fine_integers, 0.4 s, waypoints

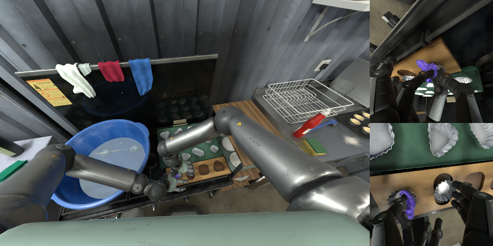R 385 -7 743, 5 -24 -97, 16 -96 24, 88, tips 0 -55 145, 23 50 147, 0 51 147, -23 51 147. L 348 53 749, 44 -24 -87, 50 87 1, 0, tips 0 17 145, 23 -77 145, 0 1 146, -23 -77 145. Base. Head -2 50. Camera 131 -4 1520, 64 -2 -77, -3 -100 0
38484,-668,74258,28896,2471,418,8812,0,-5512,14518,2303,5000,14695,0,5070,14678,-2303,5054,14693,34781,5282,74924,6872,25370,-1650,0,0,1738,14480,2303,-7744,14516,0,64,14565,-2303,-7728,14541,0,0,0,-335,8743

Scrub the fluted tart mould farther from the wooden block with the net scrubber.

38305,-42,73950,28682,2475,413,8769,0,-5492,14499,2303,5031,14694,0,5167,14673,-2303,5085,14691,34699,5841,74940,6869,25358,-1692,0,0,338,13880,2303,-7692,14501,0,1964,13465,-2303,-7718,14548,2,12,1,-332,8741
